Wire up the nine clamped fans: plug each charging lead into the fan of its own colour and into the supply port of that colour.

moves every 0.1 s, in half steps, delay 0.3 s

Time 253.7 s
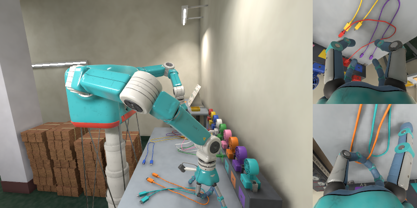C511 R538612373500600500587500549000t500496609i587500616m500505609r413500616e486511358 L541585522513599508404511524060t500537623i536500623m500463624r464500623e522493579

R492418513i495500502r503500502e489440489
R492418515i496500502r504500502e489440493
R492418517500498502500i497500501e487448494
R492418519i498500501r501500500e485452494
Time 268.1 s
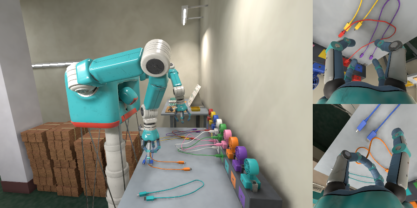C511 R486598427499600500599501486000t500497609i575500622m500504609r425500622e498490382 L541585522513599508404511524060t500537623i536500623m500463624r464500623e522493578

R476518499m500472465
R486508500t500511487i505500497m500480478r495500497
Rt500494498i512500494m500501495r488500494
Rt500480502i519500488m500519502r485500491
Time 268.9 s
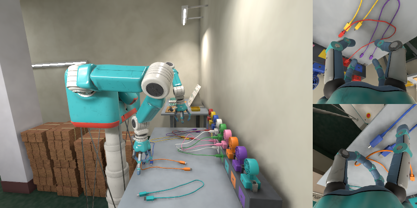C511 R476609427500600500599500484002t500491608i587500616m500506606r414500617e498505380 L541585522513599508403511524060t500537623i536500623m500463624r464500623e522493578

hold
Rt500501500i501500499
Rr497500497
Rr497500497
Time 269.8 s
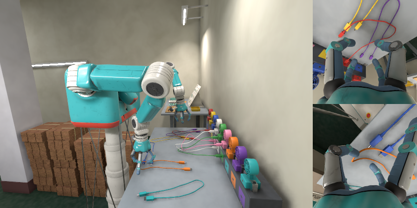C511 R477609427500600500599500484036t500475611i597500608m500525611r409500613e499505381 L541585522513599508404511524060t500537623i536500623m500463624r464500623e522493578

R557424470e480394484
R556420463e469394482
R546426464
R534442469e466446468
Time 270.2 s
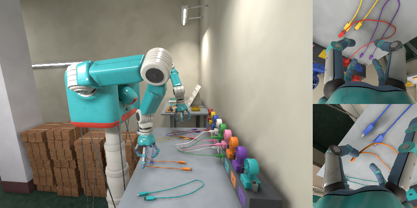C511 R486597424500600500599500484036t500475611i597500608m500525611r409500613e496485379 L541585522513599508403511524060t500537623i536500623m500463624r464500623e522493578

R518466482e479478477
hold
hold
hold
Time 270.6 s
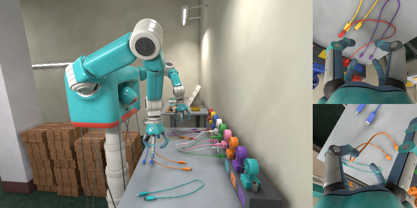C511 R494584418500600501599500484036t500475611i597500608m500525611r409500613e490473374 L541585522513599508404511524060t500537623i536500623m500463624r464500623e522493578

hold
hold
R500498498
hold
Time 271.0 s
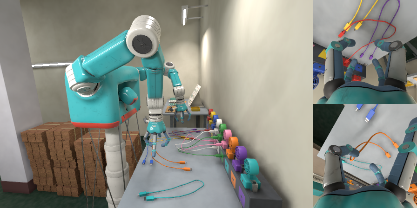C511 R495582417500600501599500484036t500475611i597500608m500525611r409500613e489472373 L541585522513599508404511524060t500537623i536500623m500463624r464500623e522493579

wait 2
R489514506t500493501m500508502
R479530513t500489506m500517511
R474538515t500485511
R474538517t500489509
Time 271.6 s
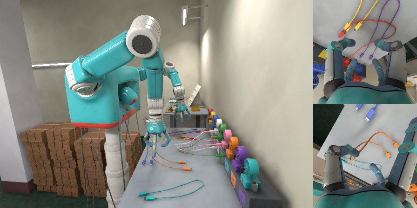C511 R494584417500600501599500484039t500474611i597500608m500526612r409500613e490474373 L541585522513599508404511524060t500537623i536500623m500463624r464500623e522493579

R472538518
R472538518
R468536516
R466536515t500499500
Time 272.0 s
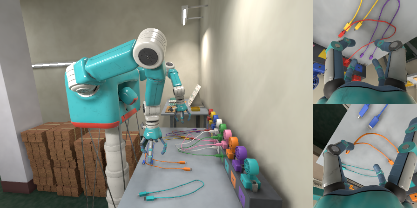C511 R490592420500600500599500484068t500460621i597500608m500542622r409500613e493481375 L541585522513599508404511524060t500537623i536500623m500463624r464500623e522493579

R468536514t500499500
R470532514t500497501m500502501
R471508506e505518505
R471482496e498496496
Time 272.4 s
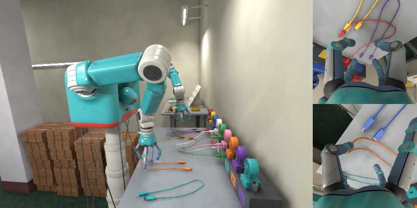C511 R482601424500600500599500484070t500459622i597500608m500542622r409500613e497495377 L541585522513599508404511524060t500537623i536500623m500463624r464500623e522493579

R481480494e497490490
R492492497
hold
hold
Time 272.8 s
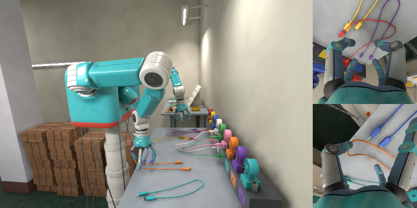C511 R477601424500600500599500484074t500457623i597500608m500544623r409500613e497497377 L541585522513599508404511524060t500537623i536500623m500463624r464500623e522493578

hold
hold
hold
R523494507
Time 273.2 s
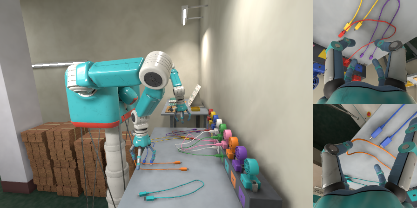C511 R477601424500600500599500484075t500456623i597500608m500544623r409500613e497497377 L541585522513599508404511524060t500537623i536500623m500463624r464500623e522493578

R548486514
R557464503500504500500
R552446483500510500500t500504497m500496497r495500495e485428490
R542448464500524500500t500509493m500488490e476434473
R533460457500536500500t500512489m500487488
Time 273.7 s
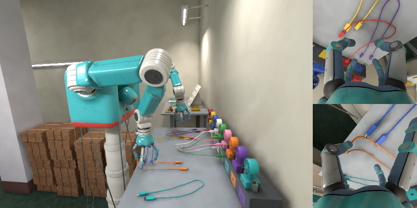C511 R482600425500600500599500484075t500456623i597500608m500544623r409500613e497494379 L541585522513599508404511524060t500537623i536500623m500463624r464500623e522493578

R539472457500544500500t500512491m500488491
R551480459498548500500t500509494m500489496
R562492464498550500500m500489499
R568502467500550500500t500503499m500488500
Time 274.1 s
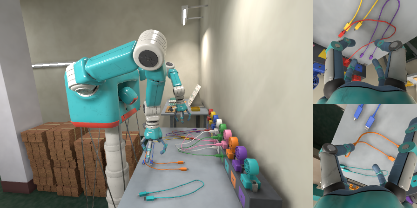C511 R493589418500600501593500464052t500467615i597500608m500532613r408500612e491480371 L541585522513599508404511524060t500537623i536500623m500463624r464500623e522493578

R571512469500552500500t500503500m500488500e498516488
R571520469500552500500t500505500m500495500e506526497
R569526471500550500500t500509500m500495499
R569526471500550500500t500505499m500496498
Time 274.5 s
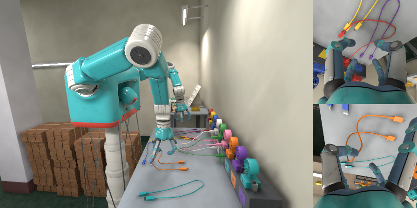C511 R505588411500600500577501436035t500473611i597500608m500521611r408500612e489480367 L541585522513599508404511524060t500537623i536500623m500463624r464500623e522493578

R569528471498548500500t500509494i497500503m500484489r498500498
R567526473498542498500t500504500i499500500m500499500r496500496
R559524476500532498500
R550520479500524498500t500501503
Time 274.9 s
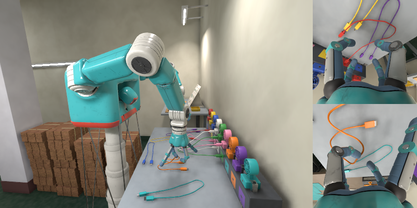C511 R522595403499600501542501409019t500481611i597500608m500513610r408500612e491490366 L541585522513599508404511524060t500537623i536500623m500463624r464500623e522493578

R529510488500514500500t500503498m500494497r496500497
Rt500511491i501500500m500481486r499500499
Rt500501500i503500497m500502501r497500497
Rt500498503
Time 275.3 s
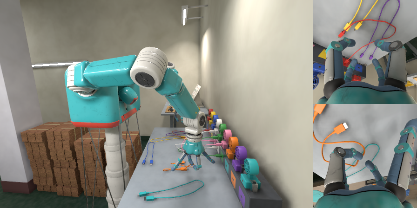C511 R534600398500600500522500402014t500485611i593500611m500512610r408500612e493496367 L541585522513599508404511524060t500537623i536500623m500463624r464500623e522493578

Ri503500497
hold
R500496500r499500499
hold
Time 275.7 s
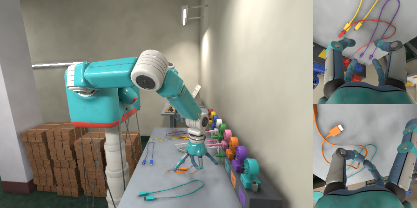C511 R535600398499600500520500402008t500488610i594500610m500509609r405500610e493497367 L541585522513599508404511524060t500537623i536500623m500463624r464500623e522493578

R500496502
hold
hold
hold
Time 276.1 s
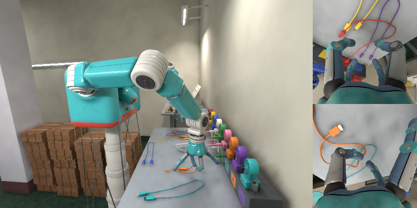C511 R535600398499600500520500402013t500487611i596500609m500513611r404500609e493497367 L541585522513599508404511524060t500537623i536500623m500463624r464500623e522493578

hold
hold
hold
hold
